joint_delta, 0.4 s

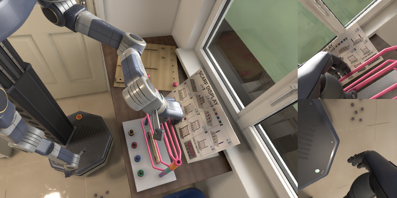R joints 69 1 -68 17 -12 -38 31, 66 -225 464, -81 12 -58, 50 -38 -78, 96, tips 15 -12 123, 21 106 124, 4 106 125, -13 107 122, -28 104 102. L joints -12 80 -61 61 27 -108 81, 572 -64 1094, -1 0 -100, -89 -45 1, 39, tips 14 -19 124, 21 -73 126, 4 -74 125, -13 -73 122, -28 -70 110. Torso joints 636. Base. Camera 496 -329 1656, -1 53 -85, 97 22 12

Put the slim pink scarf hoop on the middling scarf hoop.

Rt500500500 L499497499503499500503485t499488498i500507499m500503499r500502499l500500500 B500500500
